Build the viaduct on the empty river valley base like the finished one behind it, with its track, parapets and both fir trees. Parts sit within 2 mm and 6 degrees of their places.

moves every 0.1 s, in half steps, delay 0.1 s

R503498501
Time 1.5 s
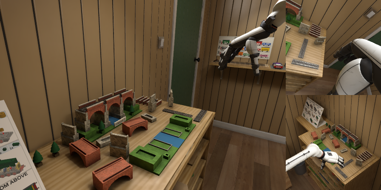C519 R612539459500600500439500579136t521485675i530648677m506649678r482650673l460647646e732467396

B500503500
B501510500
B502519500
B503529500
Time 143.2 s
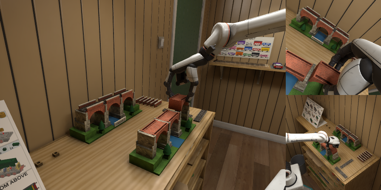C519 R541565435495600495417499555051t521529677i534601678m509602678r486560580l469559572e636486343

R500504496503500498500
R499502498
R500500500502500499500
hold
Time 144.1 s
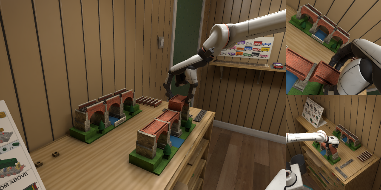C519 R541567434498600498417499555051t521529677i534601678m509602678r486560580l469559572e637487342

R498510501497500495500i498492498m500495499r500501499
R500514500497500495500
R500520500498500497500
R500516500
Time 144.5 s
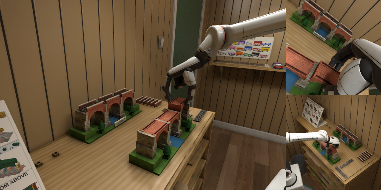C519 R540570434503600496417505555051t521529677i533601678m509602678r486561580l469559572e635486345

R500510500
hold
R501502502
R503502501503500505500
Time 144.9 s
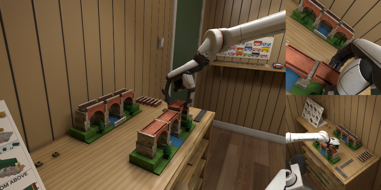C519 R540573434503600495417505555051t521529677i533601678m509602678r486561580l469559572e634486346

R505504497505500509500
R507506496504500507500
R505508497503500505500
R503510498
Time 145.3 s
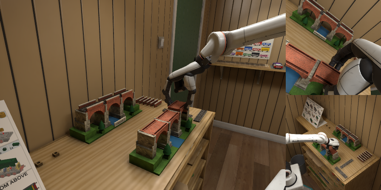C519 R540574434499600498417500555051t521529677i533601678m509602678r486561580l469559572e636486344

R503510498
R502506499
hold
hold
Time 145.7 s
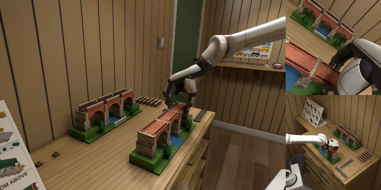C519 R541576434498600499417499555051t521529677i533601678m509602678r486561580l469559572e636486344

Rt501507499i500496499m500497499
Rt500499500i500499500m500499500
Ri500501500m500501500
Rt500498500i500502500m500502500
Rt500498500i500502500m500503500
Rt500497500i500503500m500503500
Rt500495500i500507500m500506500r500500504l501498504
Rt500497500i500506500r500498505l500498505
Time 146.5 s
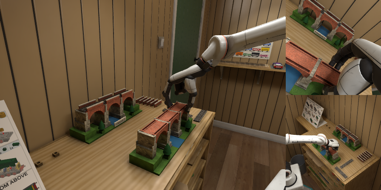C519 R541576434498600499417499555059t521525677i533605678m509605678r486561580l469559572e636486344

Rr500497510l501498509
Rl501499506
R501494502r500500505l500500504
R501488502r500500503l500500502
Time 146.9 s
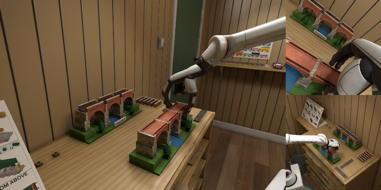C519 R541576434498600499417499555066t521522677i533610678m509610678r486558590l469556581e636486344

R502478499r500500503l500500502
R502464499l501500502
R502462499r500499502l501500502
R501472502l501499501
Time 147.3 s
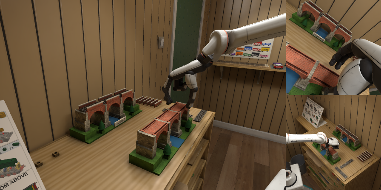C519 R541570434498600499417499555066t521522677i533610678m509610678r486558593l469556583e637487343

R500484500
hold
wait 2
Rt500499500i500502500m500499500
Rt500491501i498512502m499485493
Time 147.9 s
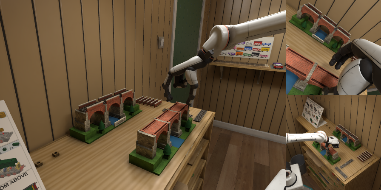C519 R540568434498600499417499555066t521522677i533610678m509610678r486557594l470555584e637487342

Rt500478502i494525502m498464471
Rt501473501i492528500m499455443
Rt501473497i492522497m500471445
Rt500482496i493514496m502488463
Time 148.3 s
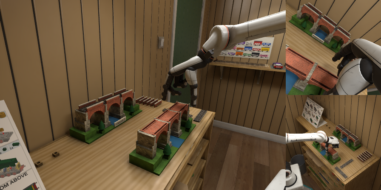C519 R540568434498600499417499555083t521498679i527638680m507566635r486557594l470555584e637487342

Ri496508497m501499483
Rm501499491
hold
hold
